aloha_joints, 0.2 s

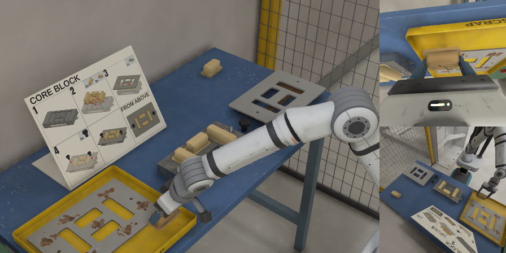R joints -37 28 96 -32 37 62, 610 324 79, 50 -3 -87, 5 100 0, 75. Torso joints 357. Base. Camera -79 1100 1124, 49 -64 -59, -79 -61 -1
[-0.644, 0.481, 1.671, -0.559, 0.650, 1.090, 0.68, 0.357, 0.000, 0.000, 0.000]

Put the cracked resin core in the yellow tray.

[-0.646, 0.518, 1.705, -0.620, 0.590, 1.162, 0.60, 0.357, 0.000, 0.000, 0.000]
